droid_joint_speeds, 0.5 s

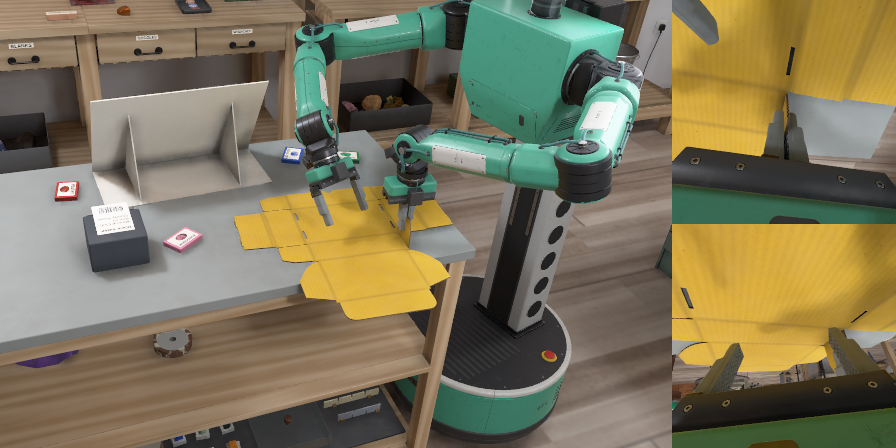R joints 79 29 -93 88 -71 53 -49, 615 1 915, -8 60 -79, -99 -12 1, 100. L joints 89 32 -103 110 84 -77 -30, 515 95 906, 0 0 -100, -95 32 0, 2. Torso joints 651. Base. Camera 1503 1096 1823, -51 -65 -56, -81 58 7

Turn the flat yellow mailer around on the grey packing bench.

[0.00, 0.00, 0.00, 0.00, 0.00, 0.00, 0.00, 0.09, 0.01, 0.16, -0.01, -0.02, 0.01, 0.01, -0.79, 1.00, 0.000, 0.000, 0.000, 0.000]
